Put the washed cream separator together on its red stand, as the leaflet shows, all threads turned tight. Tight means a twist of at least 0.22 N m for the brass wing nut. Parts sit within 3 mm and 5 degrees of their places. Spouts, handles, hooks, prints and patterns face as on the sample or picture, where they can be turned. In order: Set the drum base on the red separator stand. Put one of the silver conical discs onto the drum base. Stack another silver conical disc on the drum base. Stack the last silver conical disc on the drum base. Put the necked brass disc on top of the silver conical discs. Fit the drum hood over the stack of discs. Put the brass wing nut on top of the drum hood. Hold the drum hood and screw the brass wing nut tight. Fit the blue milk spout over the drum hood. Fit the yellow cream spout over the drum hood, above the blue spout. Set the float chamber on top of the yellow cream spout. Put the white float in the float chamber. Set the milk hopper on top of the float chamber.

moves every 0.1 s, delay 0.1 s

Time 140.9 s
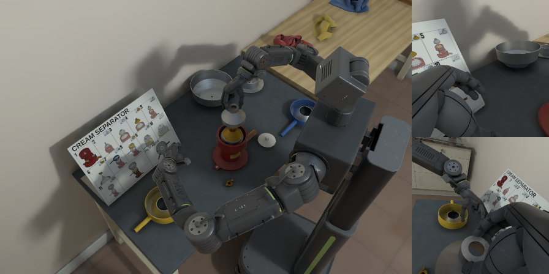C553 R523755478506588453403495477031t512516604i520559605m505560605r491536547l482535542e600749542 L475795453548580537540517410056t512495605i520426605m506426606r491466555l482467550e495746352

R503537498500496500500
R502538499
R501537500
R501532500
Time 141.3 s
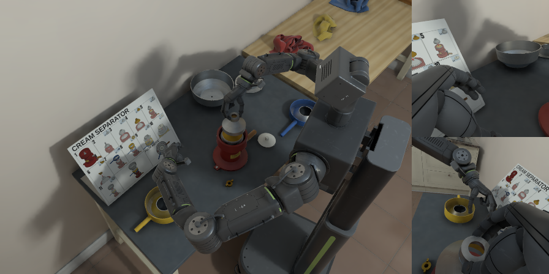C553 R524767478508588454404495473031t512516604i520559605m505560605r491536547l482535542e603754541 L475795453548580537540517410056t512495605i520426605m506426606r491466555l482467550e495746352

R501523500
R502514500
hold
R501501500
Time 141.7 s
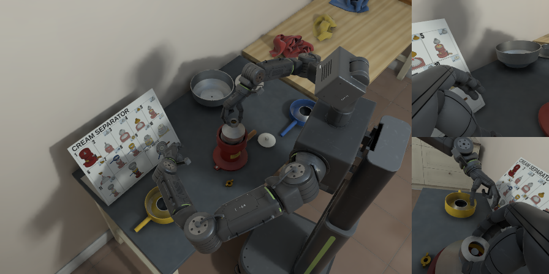C553 R524775478508588454404495473031t512516604i520559605m505560605r491536547l482535542e606758540 L475795453548580537540517410056t512495605i520426605m506426606r491466555l482467550e495746352

hold
hold
R501499499501500501500
R501500498503500503500
R501501498504500504500
